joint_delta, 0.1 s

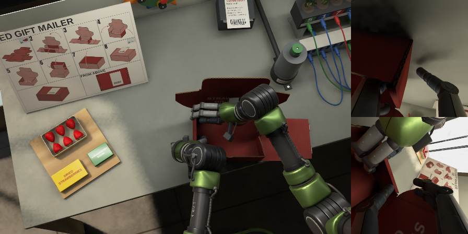R joints -16 14 94 14 -97 -47, 587 45 930, 33 77 -54, 23 49 84, 41, tips 0 -43 150, 12 16 147, -12 16 146. L joints -24 1 99 -34 -83 -71, 537 75 831, 37 -27 -89, 25 95 -18, 28, tips 0 23 146, 12 -22 147, -12 -23 147. Torso joints 657. Base. Camera 230 211 2168, 29 -8 -95, -27 -96 0

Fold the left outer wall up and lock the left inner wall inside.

R571462582516440444499t500507498i500500500m500500500 L500504552502454470508t500505500i500495500m500496500 B500500500
